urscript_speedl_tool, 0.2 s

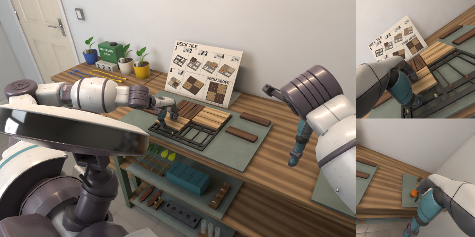R 327 476 504, 0 100 0, 86 0 51, 119, tips 21 -14 152, 30 130 154, 6 130 155. L -83 702 982, 9 99 13, -57 16 -80, 51, tips 21 -22 154, 30 -93 155, 5 -93 154. Base. Camera 753, -3 57 82, 100 6 0

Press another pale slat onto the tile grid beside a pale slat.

speedl(in_tool([0.000, 0.000, 0.000, 0.00, 0.00, 0.00]), a=5) # right
rq_move(0) # right
set_thumb([0.000, 0.000, 0.000]) # right
set_index([0.000, 0.000, 0.000]) # right
set_middle([0.000, 0.000, 0.000]) # right
speedl(in_tool([0.001, 0.071, -0.028, -0.27, 0.01, -0.02]), a=5) # left
rq_move(147) # left
set_thumb([0.000, 0.000, 0.000]) # left
set_index([0.000, 0.000, 0.000]) # left
set_middle([0.000, 0.000, 0.000]) # left
set_base([0.000, 0.000, 0.00])
